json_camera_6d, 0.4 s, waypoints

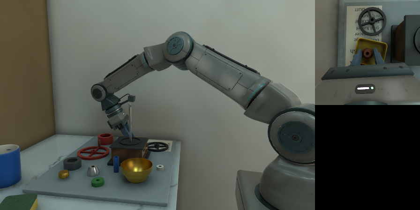R -104 138 854, 49 86 13, -3 17 -98, 35. Camera 316, 1 -99 -17
{"arm": {"position": [-0.104, 0.138, 0.854], "rotation": [0.872, -0.476, -0.114, -0.035, 0.172, -0.984], "gripper": 0.035}}

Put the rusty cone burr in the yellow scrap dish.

{"arm": {"position": [-0.104, 0.140, 0.854], "rotation": [0.872, -0.476, -0.113, -0.034, 0.172, -0.985], "gripper": 0.050}}
